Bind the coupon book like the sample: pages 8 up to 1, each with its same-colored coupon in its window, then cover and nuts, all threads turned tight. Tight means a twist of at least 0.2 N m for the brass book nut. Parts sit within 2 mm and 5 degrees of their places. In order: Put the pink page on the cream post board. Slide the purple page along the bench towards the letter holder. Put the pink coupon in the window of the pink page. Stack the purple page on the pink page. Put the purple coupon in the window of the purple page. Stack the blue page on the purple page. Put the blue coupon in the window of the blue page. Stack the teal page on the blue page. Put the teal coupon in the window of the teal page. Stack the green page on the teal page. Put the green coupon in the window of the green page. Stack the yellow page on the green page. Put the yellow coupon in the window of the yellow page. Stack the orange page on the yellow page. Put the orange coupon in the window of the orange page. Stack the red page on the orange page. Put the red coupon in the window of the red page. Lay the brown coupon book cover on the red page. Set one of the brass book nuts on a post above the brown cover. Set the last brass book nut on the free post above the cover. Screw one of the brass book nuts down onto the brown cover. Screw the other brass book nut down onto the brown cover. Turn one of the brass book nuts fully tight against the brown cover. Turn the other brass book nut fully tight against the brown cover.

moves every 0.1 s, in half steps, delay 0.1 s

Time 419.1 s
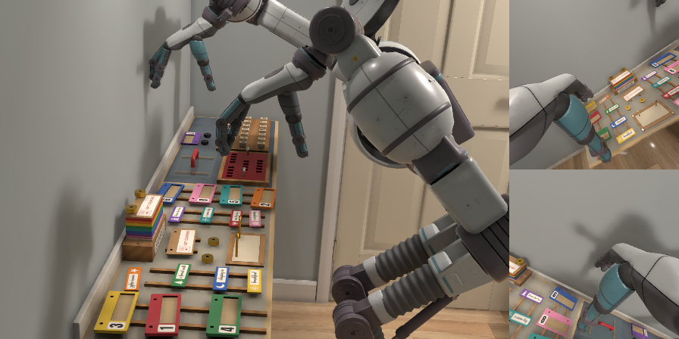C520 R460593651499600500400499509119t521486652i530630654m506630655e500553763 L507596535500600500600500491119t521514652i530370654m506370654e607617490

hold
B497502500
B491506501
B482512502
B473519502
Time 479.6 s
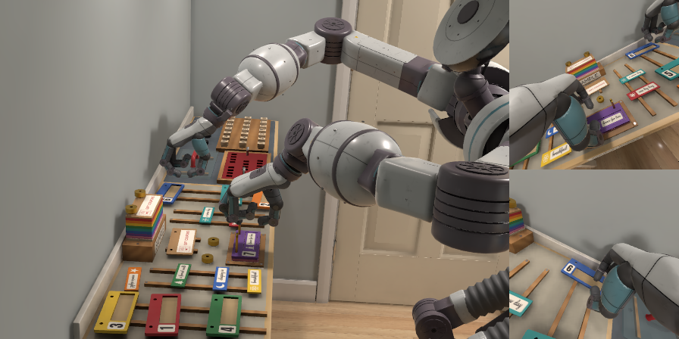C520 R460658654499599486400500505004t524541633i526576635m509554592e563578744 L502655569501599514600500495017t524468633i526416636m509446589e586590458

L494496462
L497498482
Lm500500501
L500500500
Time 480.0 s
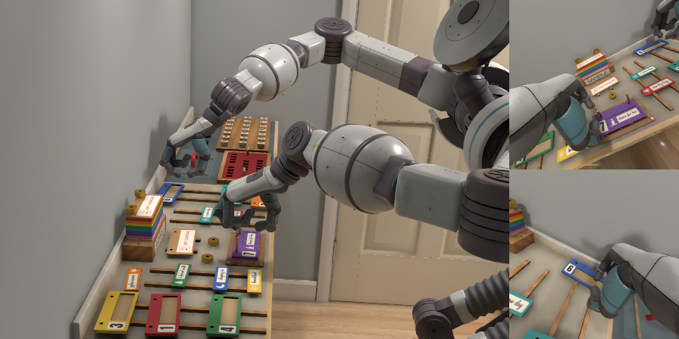C520 R460658654499599486400500505004t524541633i526576635m509554592e563577744 L501654562501599514600500494017t524468633i526416636m508446592e590591455

hold
hold
R495510488499504497500e488492484 L492502486e505492496
R491518479499508495500 L485506470
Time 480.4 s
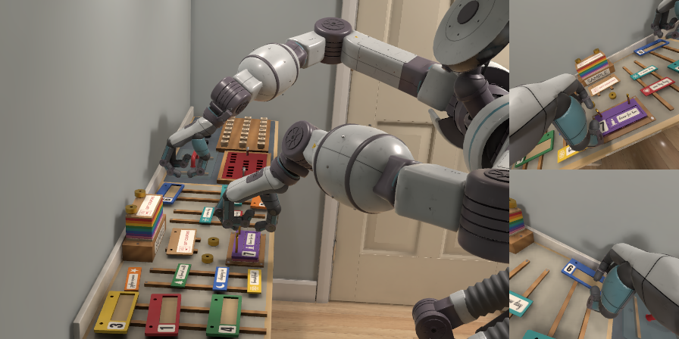C520 R459659653500599486400501506004t524541633i526576635m509554592e562577743 L501654561501599514600500494017t524468633i526416636m508446593e591590455

R490522473501510491500 L475518448500498500500
R491526476502512489500 L468536433
R490516478500508493500 L463540428500496500500
R493512484499504497500 L467542430
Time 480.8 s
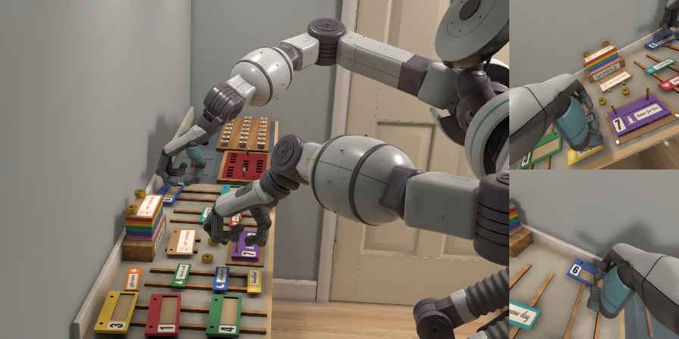C520 R458663648505599485401507513004t524541633i526576635m509554592e557577738 L495659550501599513600500496017t524468633i526416636m508446593e595591453

R498506492 L473536443
L478528457
L486520473
L491512483
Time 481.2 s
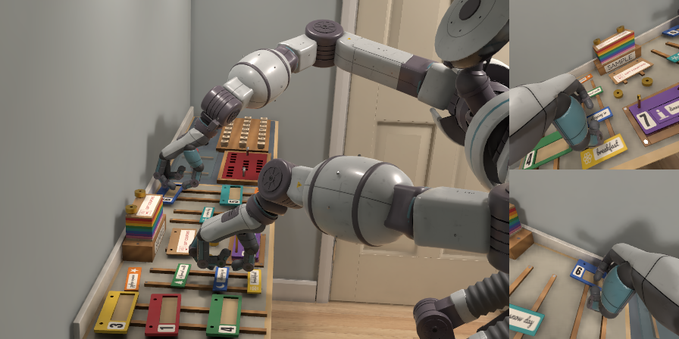C520 R457664647505599485401507514004t524541633i526576635m509554592e556578735 L490666538501599513600500497017t524468633i526416636m508446593e599594451

L495504493
L499502497
hold
hold
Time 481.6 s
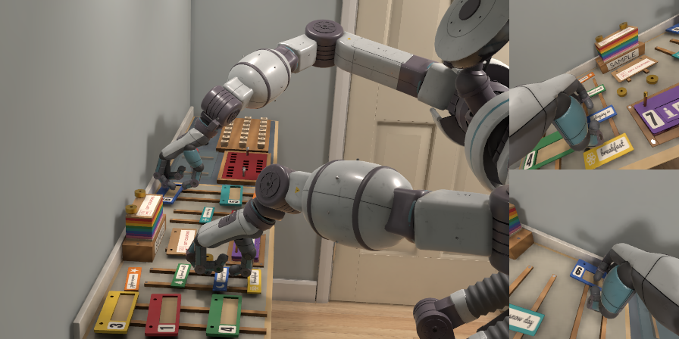C520 R457664647505599485401507514004t524541633i526576635m509554592e556578735 L489668537500599513600500497017t524468633i526416636m508446593e599594451

hold
R498508499
R497516498500498500500
R497518498
R500514500
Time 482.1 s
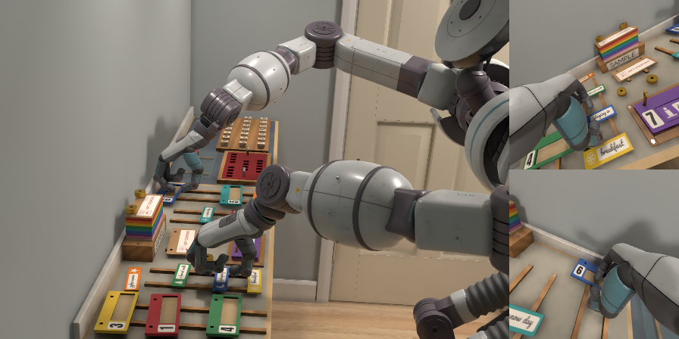C520 R457667647506599485401508513004t524541633i526576635m509554592e555580735 L489668537500599513600500497017t524468633i526416636m508446593e599594451

R515508497e503496506
R533502496e510490510
R545502494i500499500e513494517
R548502493500500500500e515492518 Le504506498
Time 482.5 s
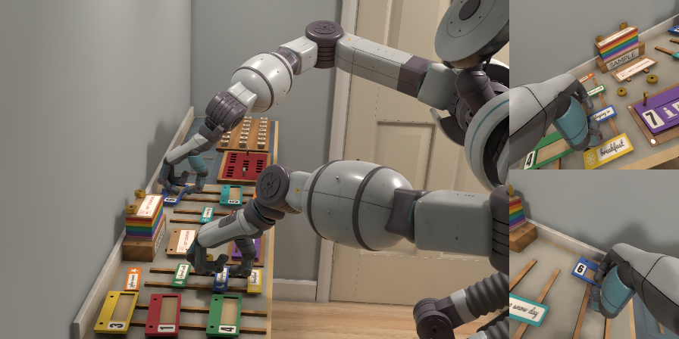C520 R461668646505599485401507513004t524541633i526576635m509554592e556579736 L489668537500599513600500497017t524468633i526416636m508446593e599594451

R541502494e513492514
R528500496e508496509
R505488499
R482480499500500500500t500498500i500502500
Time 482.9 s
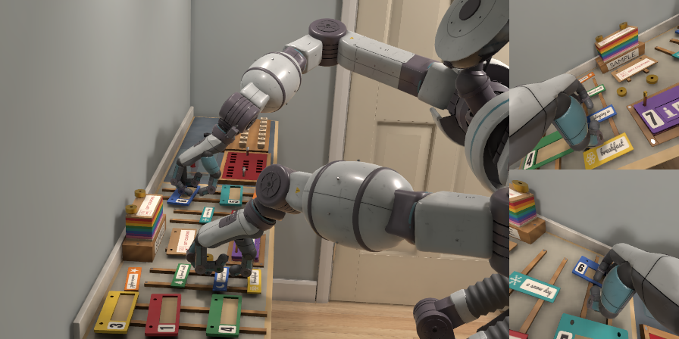C520 R469668645505599485401506513004t524541633i526576636m509554592e559578739 L489668537500599513600500497017t524468633i526416636m508446593e599595451

R460482502501500505500t500495500i499505500
R447494504501502510500t500495500
R453500505501502510500e489504487
R468502502
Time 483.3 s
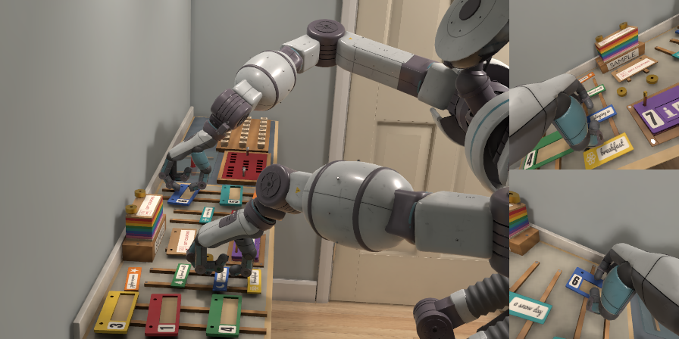C520 R459665646499599486401501514010t524536633i526580636m509554593e556578736 L489668537500599513600500497017t524468633i526416636m508446593e599595451

R484500500i500501500
R496500500
hold
hold
hold
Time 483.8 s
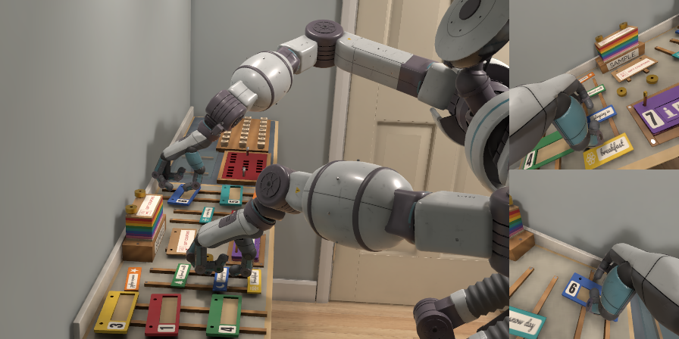C520 R456665646498599486401501514012t524535633i526581636m509554593e556579736 L489668537500599513600500497017t524468633i526416636m508446593e599595451

R499508502500502500500
R496514502500506500500
R496516502
R499514502t500502500i500498500
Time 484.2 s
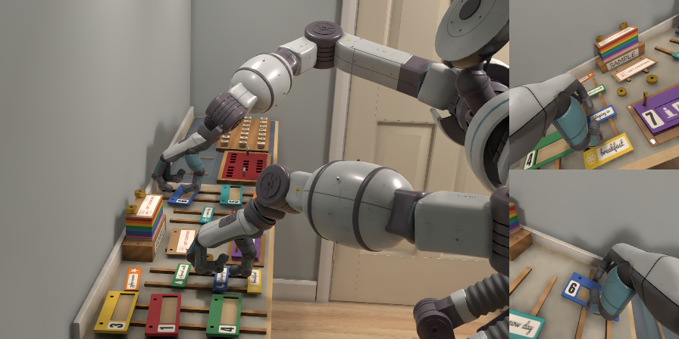C520 R456667646498599486401501517012t524535633i526581636m509554592e555579735 L489668537500599513600500497017t524468633i526416636m508446593e599595451

R499508502502500501500t500505500i500495500
R500502500
Ri501495500
Ri501494500
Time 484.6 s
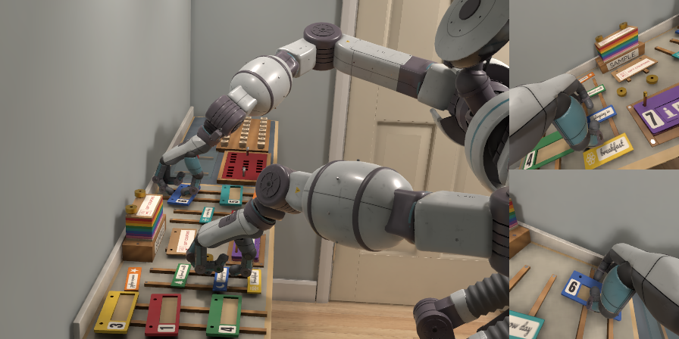C520 R456668646498599487401500517005t524540634i526577636m509554592e555581735 L489668537500599513600500497017t524468633i526416636m508446593e599595451

Rt500498499i500498499
Rt501501498i501496498m500500498
Rt501505496i501495496m500499496
R500498500t501506497
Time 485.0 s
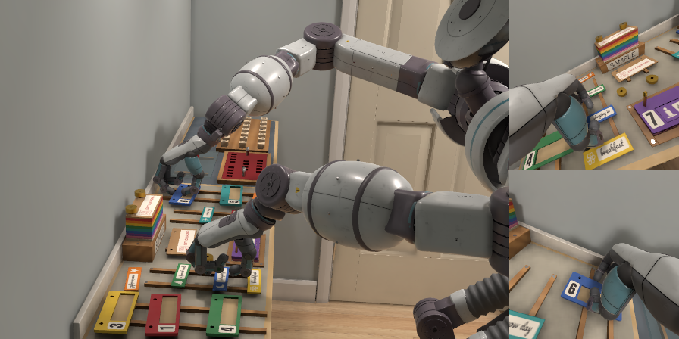C520 R456668646498599487401500517006t524538633i527575635m509554592e555581735 L489668537500599513600500497017t524468633i526416636m508446593e599595451

R503488495t501508497i501493497m500500496
R509476484m500500496
R522470462m500500496e496476486
R536470438m500500496e491470476
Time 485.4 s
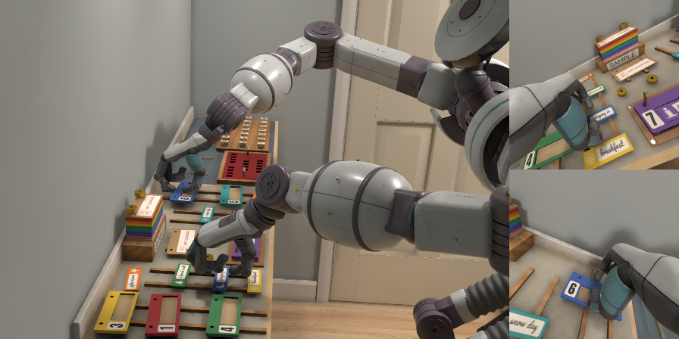C520 R457665644498599487401500517006t524538633i527575635m509554586e555579735 L489668537500599513600500497017t524468633i526416636m508446593e599595451

R544472421500498500500m500500496e486474469
R548470414500496500500e483478465
R549472415501494498500m500500496e483480462
R548466414500492500500e484476460
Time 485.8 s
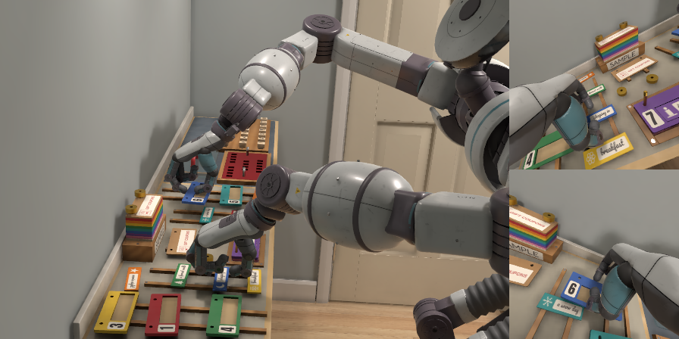C520 R467659627498599486401500515006t524538633i527575635m509554582e552574728 L489668537500599513600500497017t524468633i526416636m508446593e599595451

R550472414500492500500e483476458
R550474414500492500500m500502499e482478452
R550482414499492497500e482482452
R551490412499494497500e479490448
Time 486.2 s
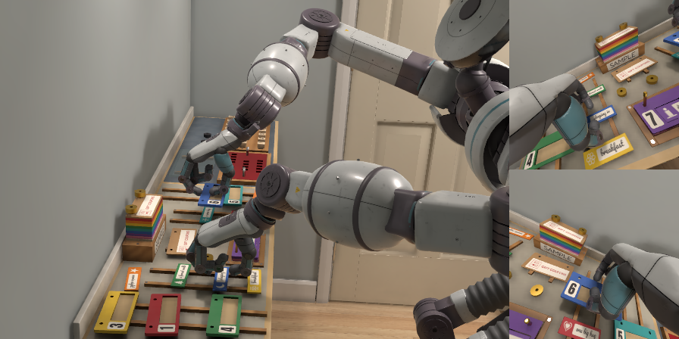C520 R480652606499599487400500508007t524538633i527575635m509555579e547568716 L489668537501599513600500497017t524468633i526416636m508446593e599595451

R550492411500494500500e479486441
R551496412500494500500e478492439
R551498412e478494434
R549502420e480494431
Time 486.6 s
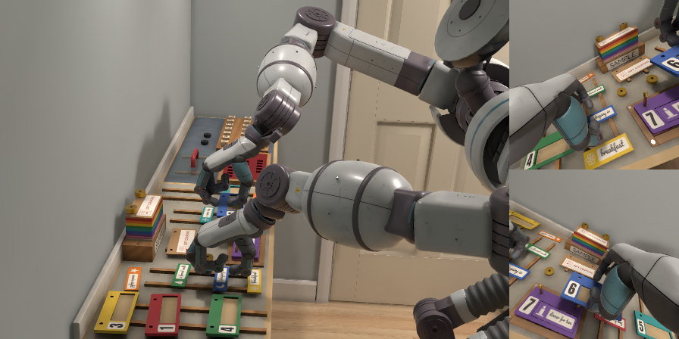C520 R490651589499599486400500505007t524538633i527575635m509556579e544566706 L489667537500599513600500497017t524468633i526416636m508446593e599595451

R539500433e485496443
R529502450e489500459
R517506471e493502473
R508510486e496502484
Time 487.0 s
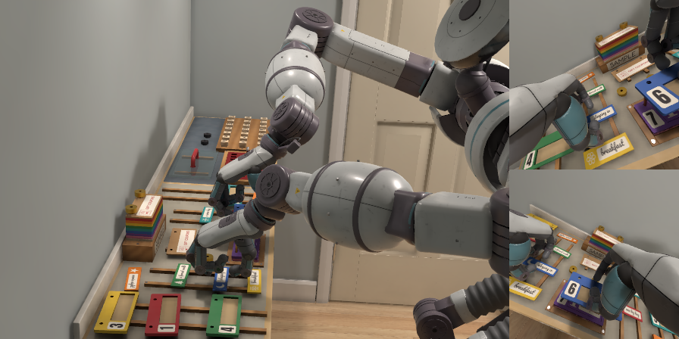C520 R498652576499599486400500505007t524538633i527575635m509556579e540566694 L489668537500599513600500497017t524468633i526416636m508446593e599595451

R503506495
hold
R500500500
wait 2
R499506502500504500500
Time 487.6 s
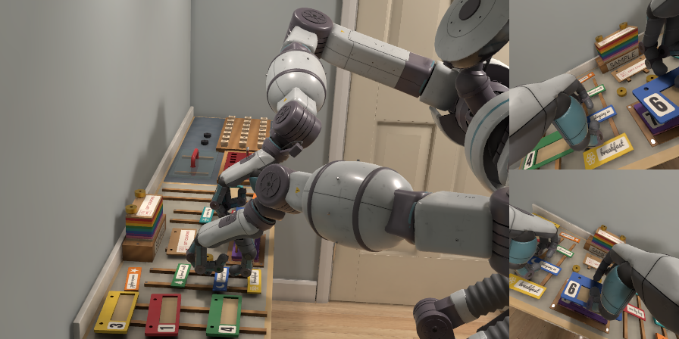C520 R498653575499599486400500505007t524538633i527575635m509556579e539566692 L489668537500599513600500497017t524468633i526416636m508446593e599595451

R496510502498508499500
R497508501
R500504500501502498500
hold
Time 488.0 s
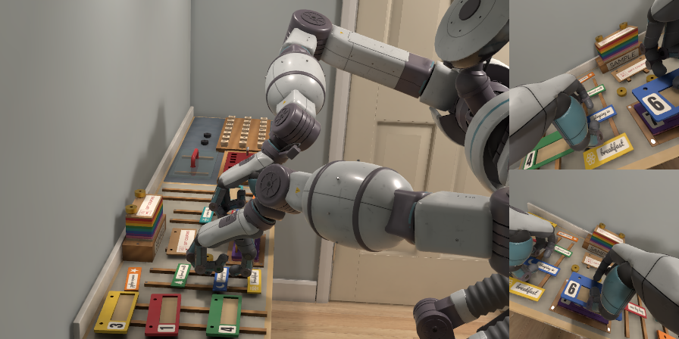C520 R498654575499599486400501509007t524538633i527575635m509556579e539567691 L489668537500599513600500497017t524468633i526416636m508446593e599595451

R503502499
R504502500
R504502500
R502504501
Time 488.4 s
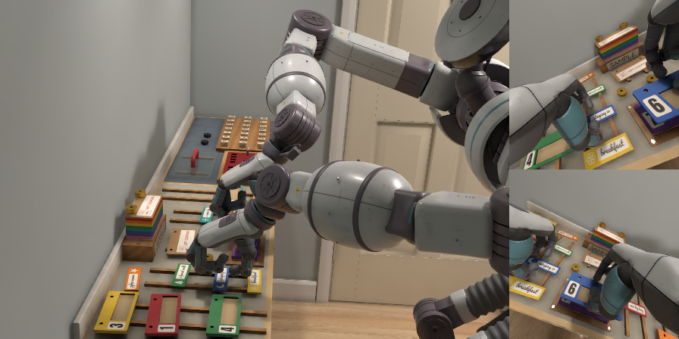C520 R498655575500599486400501509007t524538633i527575635m509556579e539567691 L489668537500599513600500497017t524468633i526416636m508446593e599595451

R497506501
R497506501
hold
hold
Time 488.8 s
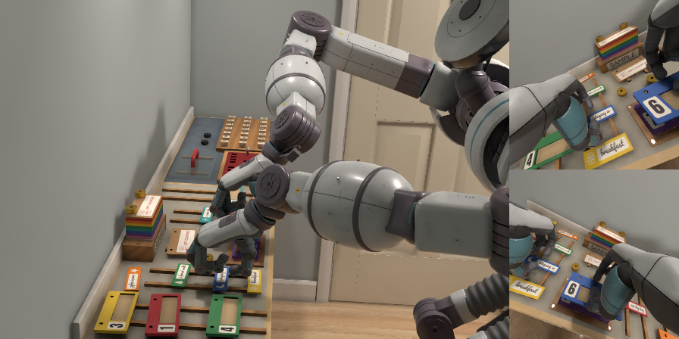C520 R498656575500599486400501509007t524538633i527575636m509556579e539568691 L489668537500599513600500497017t524468633i526416636m508446593e599595451

hold
R500522500t502506498i501494497 L500508500
R500544500i501495498e492522493 L500516500
R500548500t501505498e492524493 L498518499
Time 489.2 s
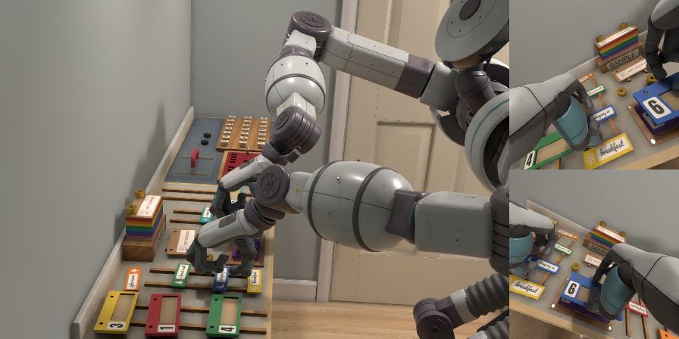C520 R498659575500599486400501509007t524538633i527575635m509556579e538570690 L489669537500599513600500497017t524468633i526416636m508446593e599595451

R500536500t500504499i500496499e494520494 L498514499t500498500i500502499
R502520501t500501500i500499500e497512498 Lt500495500i501506499
R500504500t499500500i500501500e499500497
Rt500499500 L502500501
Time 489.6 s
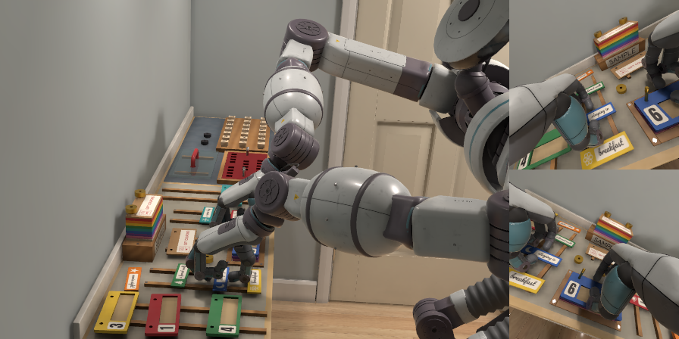C520 R498665575500599486400501509007t524538634i527575636m509556579e537573689 L489671537500599513600500497013t525465633i526419635m508446593e599595451

R500498500t500498500i500502500 Li500504500
R500484500t500497500i499505500m500499504 Lt500502500i500501500
R500464500t500497500i499505500m500500507 Lt500500499i500502499m500500497
R499446506t500499500m500500507 Lm500501496
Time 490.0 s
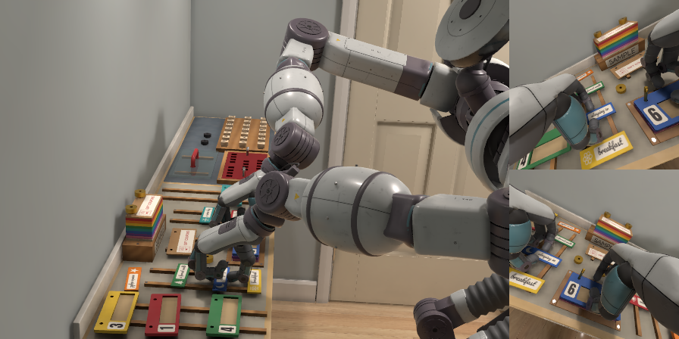C520 R498663575500599486400501509010t524536633i526578636m509555581e538571690 L489671537500599513600500497011t524465633i526422635m509446593e599595451

R496440519m500500508e516462521 L502496501t500497499i500503499
R495454541m500499506e519468539 L501484505m500500496
R492476565500498500500m500499506e522486566 L504468514m500500496
R486494587500496500500e526500587 L512452535t500497499i501504499m500500496
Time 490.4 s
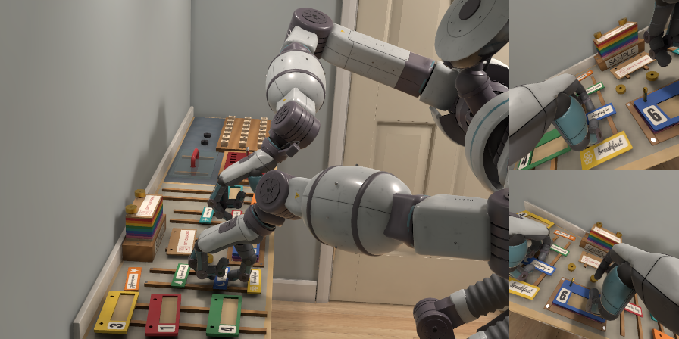C520 R498653579500599486400501509012t524535633i526581636m509555589e540566695 L489670537500599513600500497010t524465633i526422635m509447589e599595451

R485506602500496500500e533502595 L521444556500502500500m500500496
R485512605500496500500e536508597 L526444571m500500496
R486518603500496500500e538516594 L531454578501502498500m500499497
R486524600500494500500e540522590 L532470588
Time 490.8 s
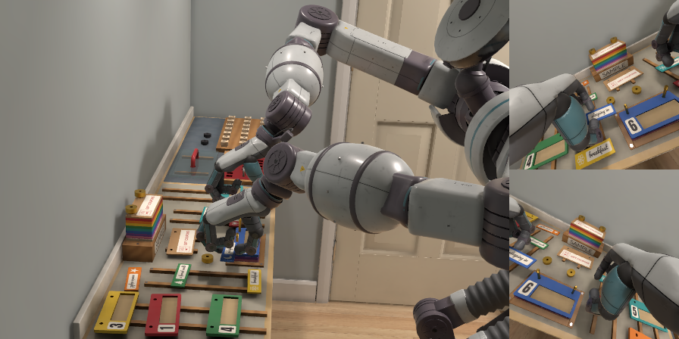C520 R495653600499599486400500506012t524535633i526581636m509554593e547566715 L493659548500599514600501496010t524465633i527422635m509446583e596592452

R486526600500494500500e544522588 L533488591503502499500m500498498
R485524602e547520583 L531498590
R486524603500498500500e550520580 L529506582
R487524599500498500500e550520573 L522522561t500497500i500502500
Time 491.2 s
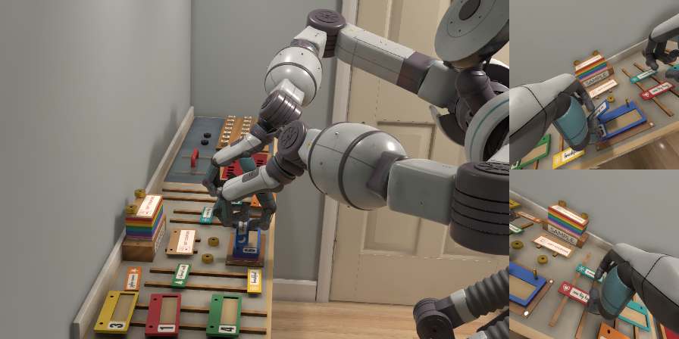C520 R491659622500599486400500502012t524535633i526581636m509554593e556571734 L500654567500599515600500495008t524463633i527425634m509445581e586588458

R488522592e547518562 L514538540t500498500i500502500
R490516566e536514546 L508538518t500499501i500501501m500501513
R496506528e515504518 Lt500496501i500503501
L499504497t500496501i500503501
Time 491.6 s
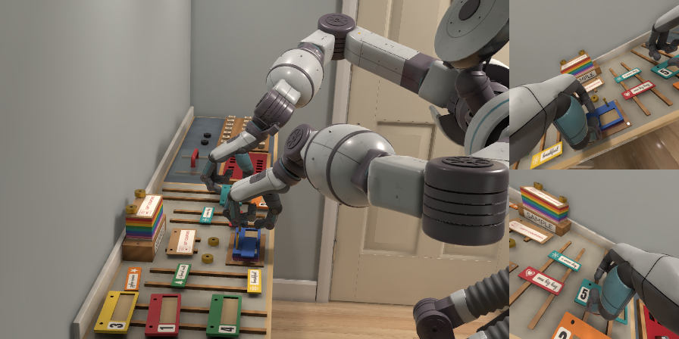C520 R489663641500599486400500501012t524535633i526581636m509554593e566575747 L503661577501599515600500495004t525461633i527427634m509445582e578589463

Lt499495500i500504500
Lt500495500i501505500
Lt500496500i501505500
Lt500496500
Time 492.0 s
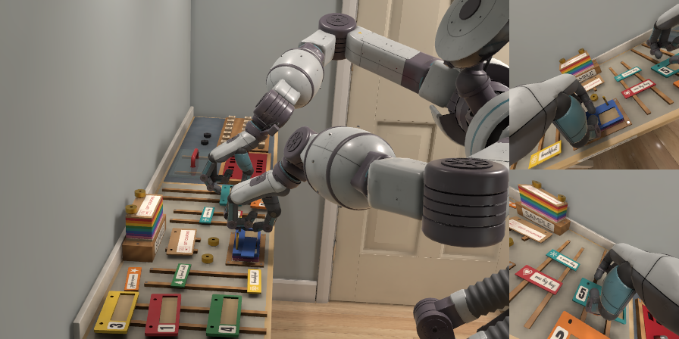C520 R489663641500599486400500501012t524535633i526581636m509554593e567575747 L503661577501599515600500495000t524455633i528432635m509445593e578589463

L500496500t500502500i499494500
L499480497t500507500i498490500
L500468488t500510500i498487500
L499468469t500512502i498488500
